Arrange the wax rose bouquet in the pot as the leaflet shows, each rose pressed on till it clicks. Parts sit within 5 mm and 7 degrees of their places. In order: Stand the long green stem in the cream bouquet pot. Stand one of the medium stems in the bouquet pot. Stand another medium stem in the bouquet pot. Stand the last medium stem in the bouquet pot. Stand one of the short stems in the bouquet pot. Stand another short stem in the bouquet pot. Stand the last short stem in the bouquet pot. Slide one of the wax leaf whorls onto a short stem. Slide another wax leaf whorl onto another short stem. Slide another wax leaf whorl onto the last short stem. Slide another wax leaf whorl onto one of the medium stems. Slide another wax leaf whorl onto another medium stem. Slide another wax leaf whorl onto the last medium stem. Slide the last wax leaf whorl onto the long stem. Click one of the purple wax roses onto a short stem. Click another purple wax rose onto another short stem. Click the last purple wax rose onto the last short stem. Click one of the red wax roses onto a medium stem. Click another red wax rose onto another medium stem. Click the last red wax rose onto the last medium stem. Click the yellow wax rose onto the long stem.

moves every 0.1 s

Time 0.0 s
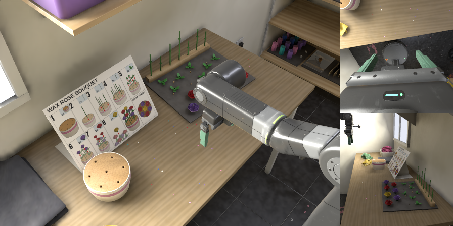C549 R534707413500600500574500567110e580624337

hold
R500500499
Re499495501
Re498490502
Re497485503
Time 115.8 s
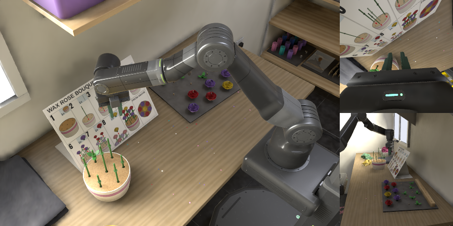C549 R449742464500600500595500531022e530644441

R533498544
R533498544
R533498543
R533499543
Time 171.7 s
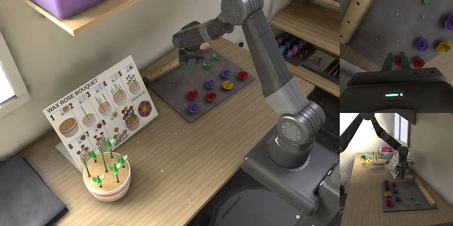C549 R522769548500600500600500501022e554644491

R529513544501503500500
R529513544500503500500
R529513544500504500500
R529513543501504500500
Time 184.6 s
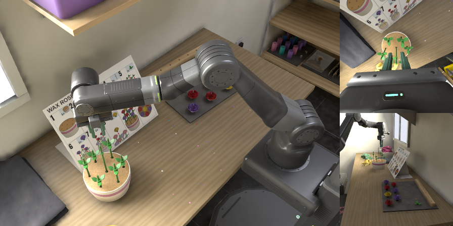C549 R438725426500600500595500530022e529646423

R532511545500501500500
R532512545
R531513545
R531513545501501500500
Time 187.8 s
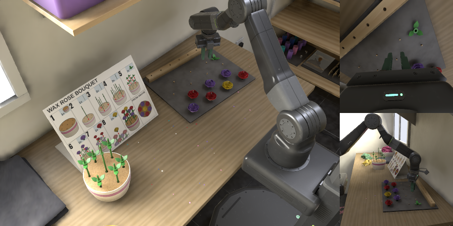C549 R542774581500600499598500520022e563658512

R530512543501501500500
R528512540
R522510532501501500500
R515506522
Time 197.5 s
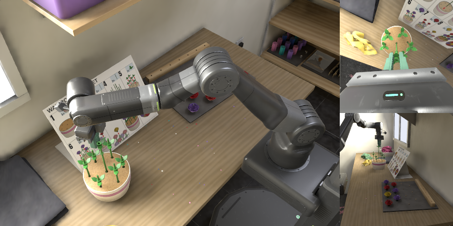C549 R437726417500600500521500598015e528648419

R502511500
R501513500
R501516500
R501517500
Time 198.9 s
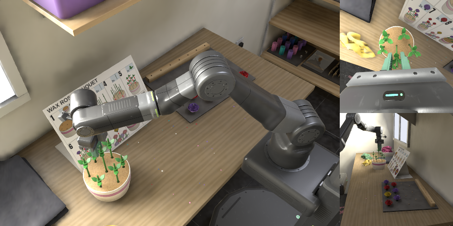C549 R437737417500600500521500598022e525651418

hold
hold
hold
R502488500
R502477500
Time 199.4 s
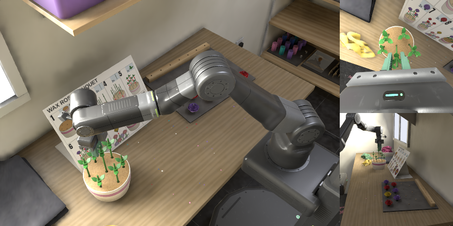C549 R437737417500600500521499598022e526650418

R503469501
R505469504500500500538
R513478513
R523492523500499500500
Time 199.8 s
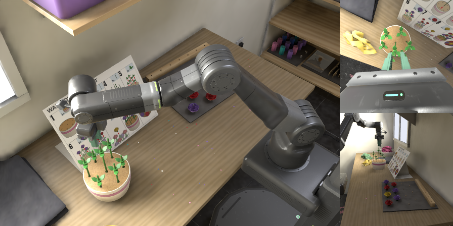C549 R439724419500600500521500598022e530646420

R532502533500498500500
R538509538500497500500
R539514539500497500500
R538518538500497500500
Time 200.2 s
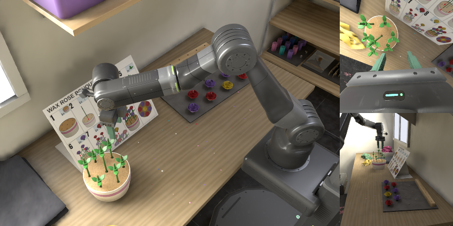C549 R453728434500600500517500599060e540635428

R537521537500496500500
R537522538500496500500
R537522538500496500500
R537522537500496500500
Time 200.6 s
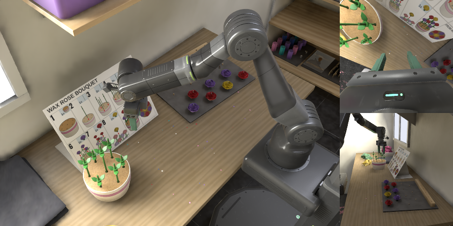C549 R469737451500600500511501599060e547630435

R537522537501496500500
R537522538501496500500
R536522538500496500500
R536522537500496500500
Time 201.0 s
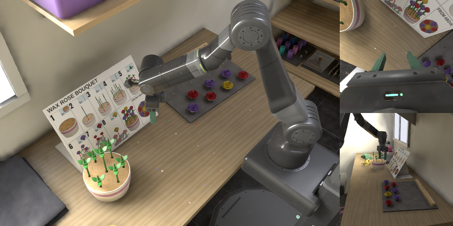C549 R484747467499600500505501600060e550628442

R537522537501496500500
R537522537501496500500
R537522538500497499500
R537522538500497499500
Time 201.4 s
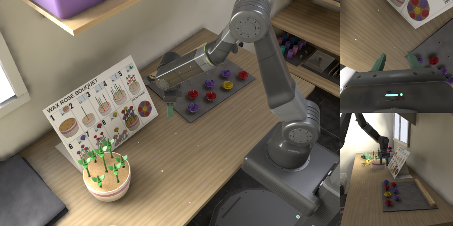C549 R499757483500600500499500600060e551629451

R537522537501496500500
R537522537501496500500
R536522537500496500500
R534521535500496500500
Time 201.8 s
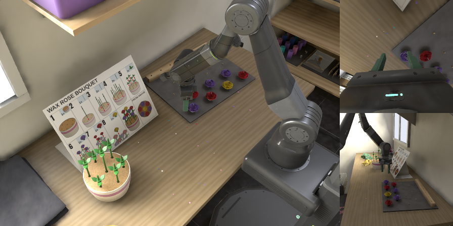C549 R515767499500600499493501600060e551632463

R528517527501497500500
R520511519501498500500
R510505509
hold
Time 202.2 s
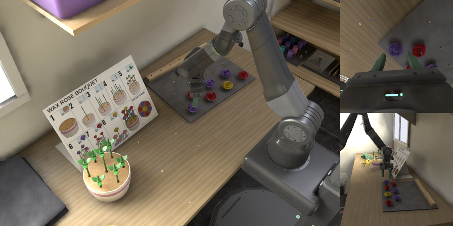C549 R523773508500600500490500600060e552634471

hold
hold
hold
R501499500
R501502499
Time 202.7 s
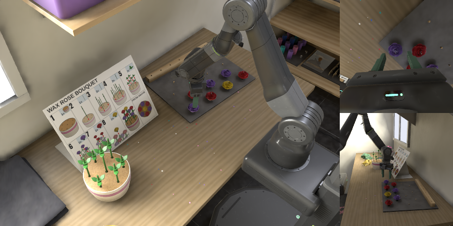C549 R523773508500600500490500600060e552634471

R501508498
R501512497
R501513498
R501514499
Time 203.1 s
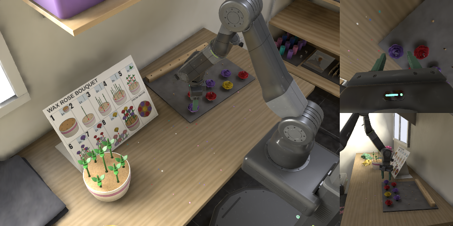C549 R523777508500600500490500600060e549637472

R501516499
R501514499
R501509499
R501504500
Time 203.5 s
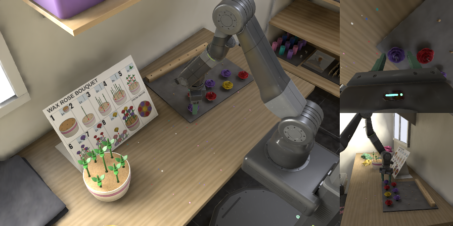C549 R523783508500600500490500600060e545641475

R501502500
hold
hold
R501499499500500500481
hold
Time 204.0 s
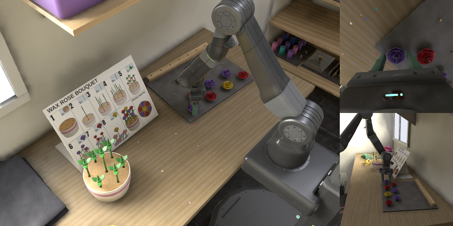C549 R524784508500600500490500600060e545641475

hold
hold
hold
hold
hold
R501499500500500500504
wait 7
R500500499
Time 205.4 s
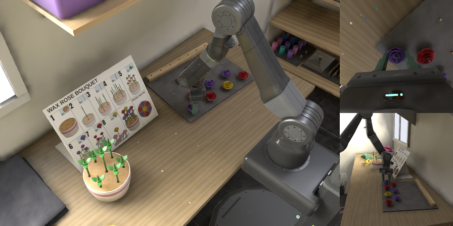C549 R524784508500600500490500600048e545641475

hold
hold
hold
R500489499
R499479497
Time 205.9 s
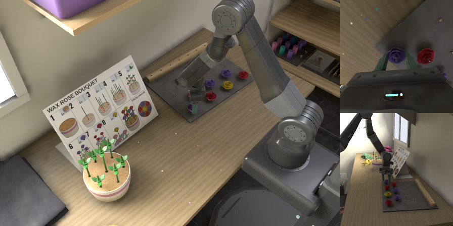C549 R523784507500600500490500600048e546640474

R494476489
R488477480
R479477469500499500500
R474478461500498500500
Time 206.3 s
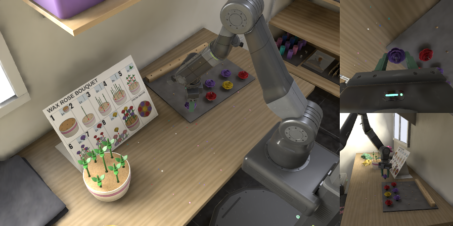C549 R518772499500600500490500599048e549634465

R472479457500498500500
R472478457
R472478458499499500500
R472478458499498500500
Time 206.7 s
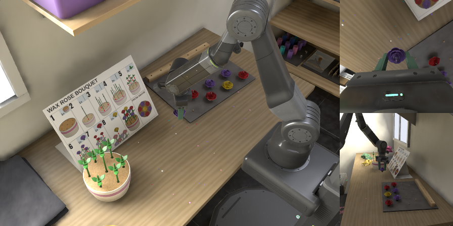C549 R507764483500600501488499599048e550629451

R471478458
R472478458500498501500
R472479458
R472479458
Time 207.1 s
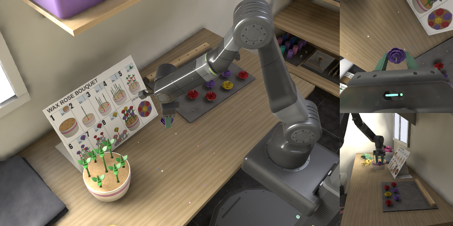C549 R493754463500600501485499599048e552627440

R472478458499498500500
R472478458
R472478458
R472478458500499500500
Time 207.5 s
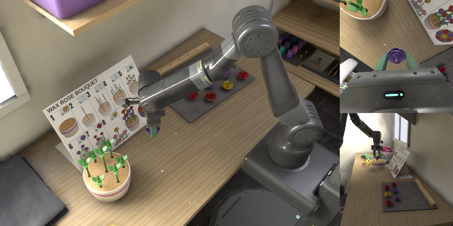C549 R480745445500600500483500599048e551627432

R472478458500498500500
R472479458499498501500
R472479458499498501500
R472479458
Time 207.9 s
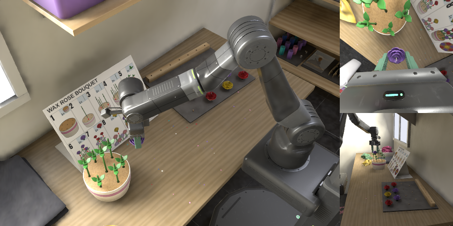C549 R468736426500600500481500598048e548630424

R472481458500499500500
R472485457500498500500
R472491457
R472496460
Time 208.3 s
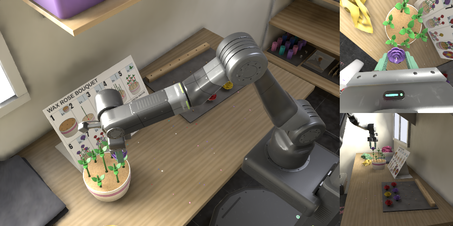C549 R455730408500600501479499598048e541637415

R472498472499499500500
R472500485
R470507496499499501500
R469514501
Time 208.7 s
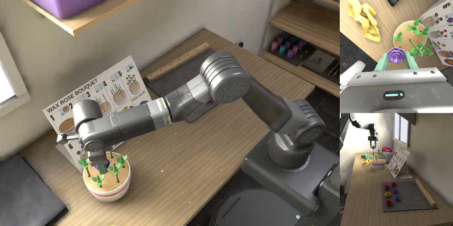C549 R442731399500600500478500597048e531647411

R475518503
R484518502
R493511501
hold
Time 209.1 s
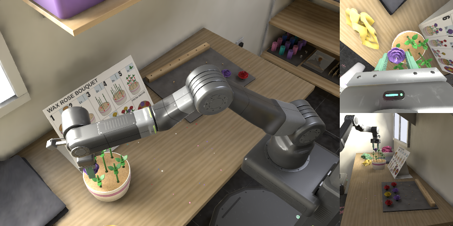C549 R434738400500600500477500597048e524656410

hold
hold
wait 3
R502499501
hold
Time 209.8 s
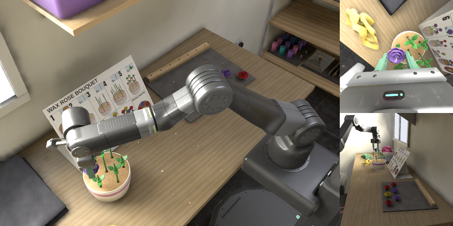C549 R434738400500600500477500597048e524656410

hold
R502498500
hold
R504501501
R508506502
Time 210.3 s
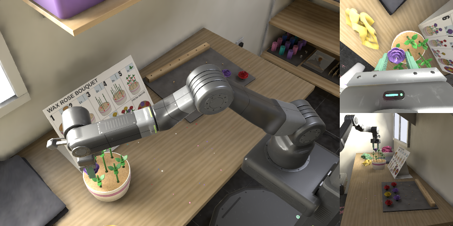C549 R434738400500600500477500597048e524655410

R509508502
R507508501
R504508500
R502507500
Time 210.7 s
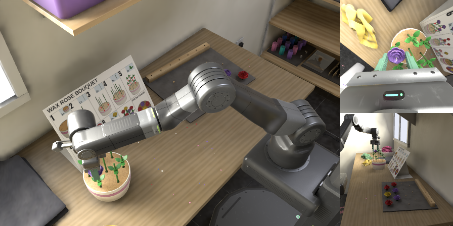C549 R437742401500600500477500597048e525654410

R502506500
R502505501
R501504500
R501502500
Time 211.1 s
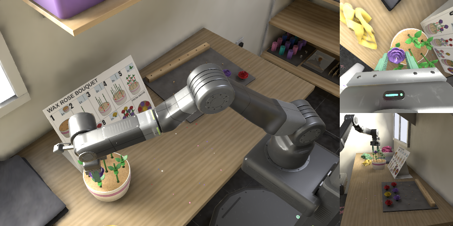C549 R437745401500600500477500597048e524655410

hold
hold
hold
R501503501
R502508501
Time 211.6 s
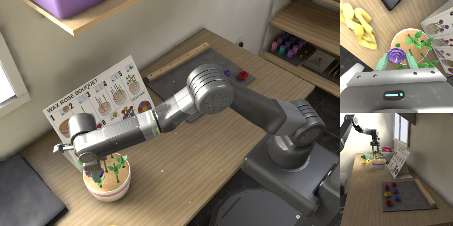C549 R437746401500600500477500597048e524655410

R502510500
R502511500
R501512500
hold
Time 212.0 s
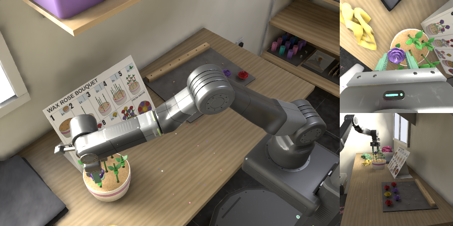C549 R437747401499600500477500597048e524656410

hold
hold
R503501501
R503493501
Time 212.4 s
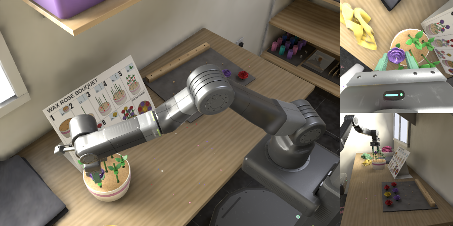C549 R437746401500600500477500597048e524656410

R502492501
R502493500500499500500
hold
R501498500
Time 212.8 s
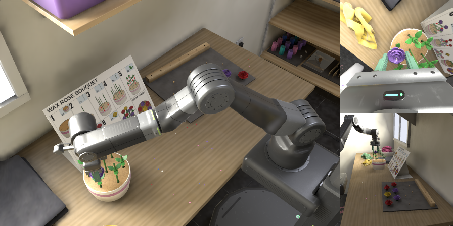C549 R437745401500600500476500597048e524655410

hold
hold
R502502500500500500509
R502505500500500500510
R501505500500500500508
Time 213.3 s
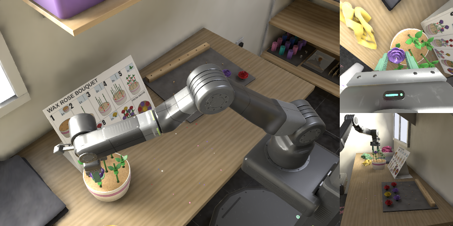C549 R437746401500600500476500597048e524655410

hold
hold
hold
hold
hold
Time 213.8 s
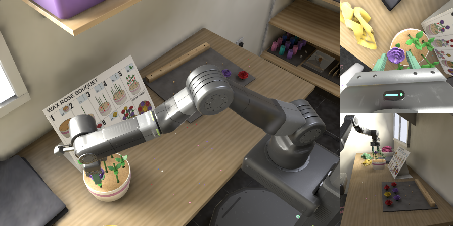C549 R437746401500600500476500597056e524656410

R502488500
R502476501500500500504
R503461502500501500500
R505452505
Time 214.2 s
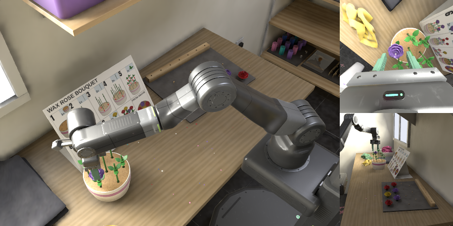C549 R437737401500600500477500597056e526652411

R508454508500501500500
R511465514500502500500
R519480525500504500500
R527493535500505500500
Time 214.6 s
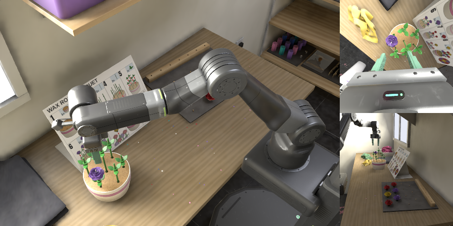C549 R442723408500600500480500598060e533644415

R533501542500506500500
R534506543500507500500
R534511544500507500500
R533514543501507500500
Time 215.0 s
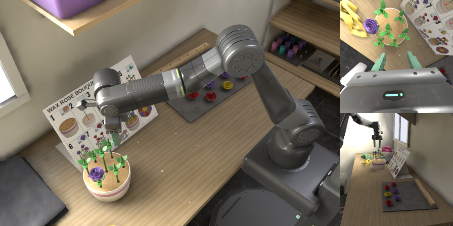C549 R456725426500600499490500600060e543634424

R533516543501508500500
R534516543500508500500
R534515544500507500500
R533515544500507500500
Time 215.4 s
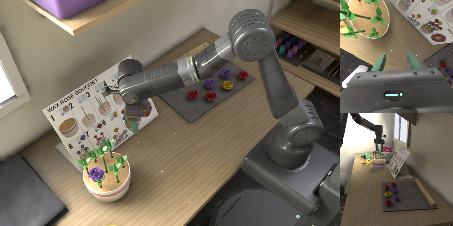C549 R468732442500600500500500600060e550628432

R533515543500508500500
R533515543501508499500
R534515543501507499500
R534516543500507500500
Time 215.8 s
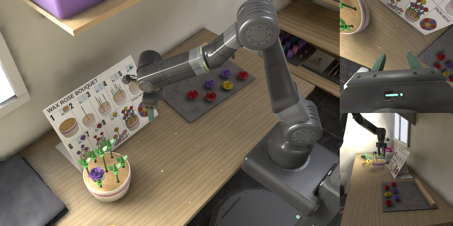C549 R483739463500600500513500599060e554626440

R534516543500508500500
R533515543501508500500
R533515543501508500500
R533515543500508500500
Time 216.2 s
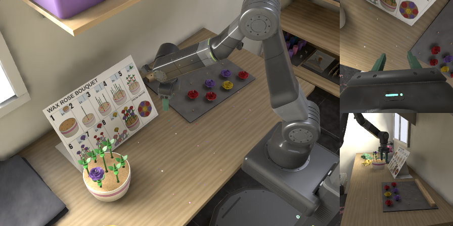C549 R495746480500600500523500597060e557625449

R533516543500507500500
R533516543501507500500
R533516543501508500500
R533515543501508500500
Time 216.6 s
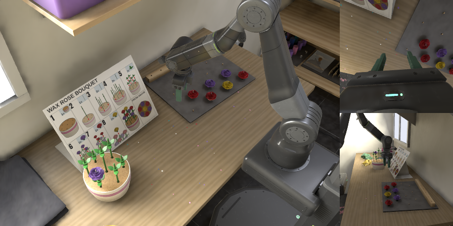C549 R511754501500600500535500594060e558627459

R533515543500508500500
R534516543500507499500
R533516543501507499500
R532515543501508500500
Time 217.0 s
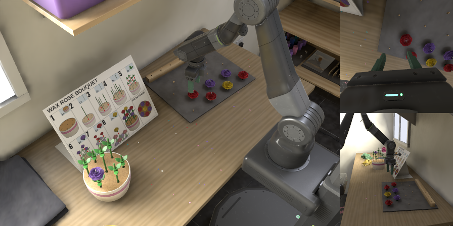C549 R525761520500600499545500589060e559630472

R533515542501508500500
R533516542501507500500
R532516541501507500500
R529514539500507500500
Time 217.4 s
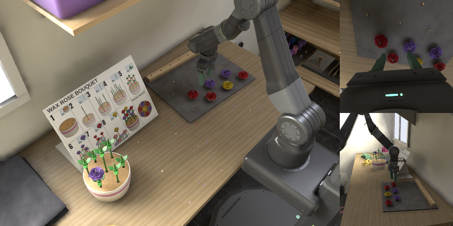C549 R539768538500600500555500583060e562636486

R522513528500505500500
R514512517
R506507507
hold
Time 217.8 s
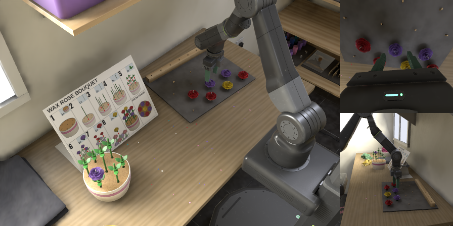C549 R545773547499600499559501581060e564640494

hold
hold
hold
R500499498
R499499498
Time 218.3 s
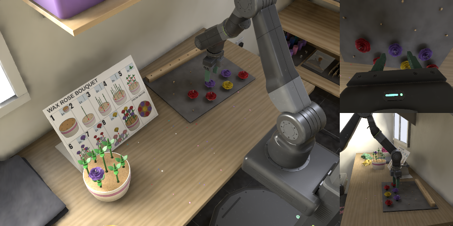C549 R545773547500600500559500581060e564640494

hold
hold
hold
R500505497
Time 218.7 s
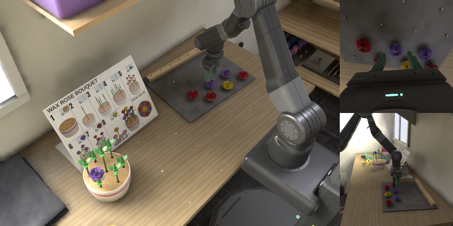C549 R545773547500600500559500581060e564640494

R500511496
R500514497
R501514498
R501515498
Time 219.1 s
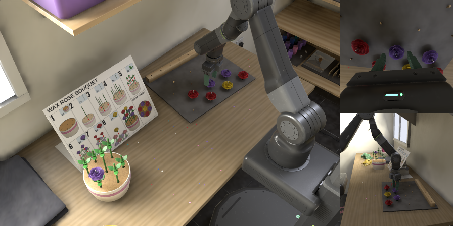C549 R545778546500600500559500581060e562643496

R501516499
R500512500
R500507499
R500502499
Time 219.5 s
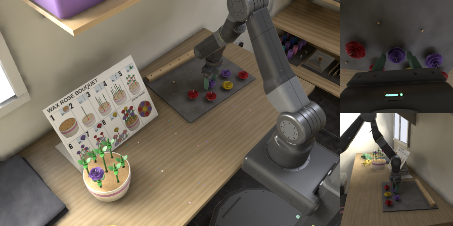C549 R545784546500600500559500581060e560647499

hold
R500499499501501500481
hold
R500499499500500500500
